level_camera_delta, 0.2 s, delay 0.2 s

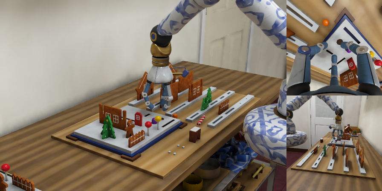R 65 535 1375, 1 100 -1, -41 0 -91, 40, tips 0 -28 147, 24 14 147, -24 14 147. Camera 1397, 0 34 94, 100 -1 0

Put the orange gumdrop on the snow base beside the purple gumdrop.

R556525531500493501501t500500500i500500500m500500500
